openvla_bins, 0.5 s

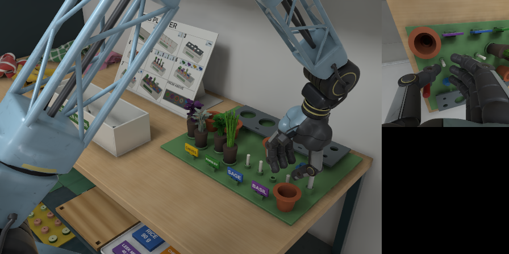R 247 98 964, -12 75 65, -59 -58 56, 19, tips 0 -22 176, 30 20 178, 0 20 178, -30 20 178. Base. Camera 662, 0 -86 -51

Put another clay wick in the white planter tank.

128 139 136 128 128 128 25 128 130 128 128 126 128 128 126 128 128 126 128 128 128 128
